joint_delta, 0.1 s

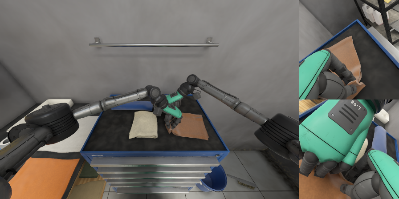R joints 67 36 -64 73 101 -79 -59, 514 -117 158, -8 -1 -100, 0 100 -1, 5, tips 15 31 125, 17 51 126, 4 51 126, -13 48 122, -27 49 109. L joints 73 17 -80 85 93 -61 -28, 418 -115 159, -9 0 -100, 1 100 0, 4, tips 11 -31 125, 19 -50 125, 4 -51 126, -13 -48 122, -27 -48 110. Torso joints 361. Base. Head 0 36. Camera 100 0 580, 79 0 -61, 0 -100 0

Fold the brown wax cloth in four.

R507504505500503489502495t503528490i503484494m501493496r500499500l500500500 L509495504502499494510496t506471490i501515494m501509496r501504498l500500500 B500500500 E499500
